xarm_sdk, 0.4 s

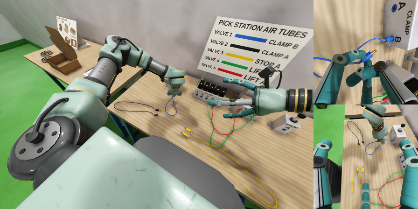R 436 -30 318, 9 81 -58, 83 -38 -40, 142, tips 0 -82 147, 71 41 147, -71 41 147. L 590 214 84, 42 13 -90, 80 42 43, 18, tips 0 -28 100, 12 -1 145, -12 -1 145. Base. Head 33 52. Camera 90 40 615, 52 33 -79, 54 -84 0
right.set_servo_cartesian([436.0, -30.1, 317.6, -145.8, -45.1, 39.6])
right.set_gripper_position(850)
right.move_thumb(0.0, -81.8, 146.7)
right.move_index(70.7, 40.8, 146.7)
right.move_middle(-70.7, 40.8, 146.7)
left.set_servo_cartesian([590.2, 214.4, 84.0, 154.3, 4.3, 116.0])
left.set_gripper_position(110)
left.move_thumb(0.0, -27.5, 100.1)
left.move_index(12.1, -0.9, 144.6)
left.move_middle(-11.8, -1.3, 144.9)
base.move(0.0, 0.0, 0.0)
head.move(32.6, 51.8)

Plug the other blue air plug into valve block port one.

right.set_servo_cartesian([435.9, -29.5, 317.6, -145.8, -45.1, 39.6])
left.set_servo_cartesian([610.0, 156.0, 82.2, 155.0, 6.2, 106.6])
left.set_gripper_position(22)
left.move_thumb(0.0, -27.5, 100.2)
left.move_index(-3.0, 0.0, 138.0)
left.move_middle(3.1, -0.7, 138.3)
